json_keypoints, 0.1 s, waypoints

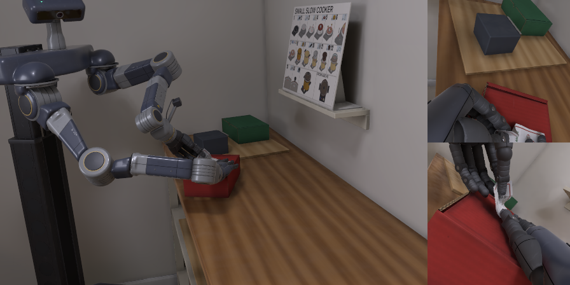R 591 -65 872, 1 46 -89, 1 89 46, 29, tips 56 106 70, 28 145 95, 4 155 100, -18 145 98, -39 121 88. L 521 8 966, 77 13 -62, 38 -88 29, 0, tips 15 -41 124, 22 -50 125, 4 -49 123, -13 -48 121, -28 -49 109. Base. Camera 933 -1383 1421, -25 93 -28, 97 24 -6
{"right": {"points": [589.7, -120.3, 978.6, 590.5, -86.3, 861.0, 591.1, -43.1, 883.6], "thumb": [55.6, 106.2, 70.2], "index": [27.8, 144.9, 95.3], "middle": [4.3, 155.1, 100.2], "ring": [-17.7, 144.6, 98.2], "little": [-39.3, 120.7, 88.2]}, "left": {"points": [428.3, -7.5, 1040.9, 524.5, -1.1, 968.8, 516.9, 16.5, 963.0], "thumb": [14.7, -41.5, 123.8], "index": [21.9, -49.6, 125.3], "middle": [3.8, -48.9, 123.4], "ring": [-12.7, -48.2, 120.8], "little": [-27.8, -49.2, 109.3]}, "base": [0.0, 0.0, 0.000]}

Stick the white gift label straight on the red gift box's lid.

{"right": {"points": [589.2, -117.8, 968.5, 590.0, -89.4, 849.2, 590.7, -44.3, 870.4], "thumb": [55.6, 103.6, 74.8], "index": [26.0, 143.3, 94.7], "middle": [4.3, 151.2, 104.2], "ring": [-17.8, 145.8, 95.9], "little": [-40.0, 122.0, 86.0]}, "left": {"points": [429.4, -7.6, 1040.4, 525.5, -1.1, 968.2, 517.9, 16.5, 962.4], "thumb": [18.4, -53.3, 119.7], "index": [20.2, -39.7, 121.5], "middle": [4.4, -47.4, 122.1], "ring": [-12.8, -48.3, 120.8]}, "base": [-0.1, 0.0, 0.001]}
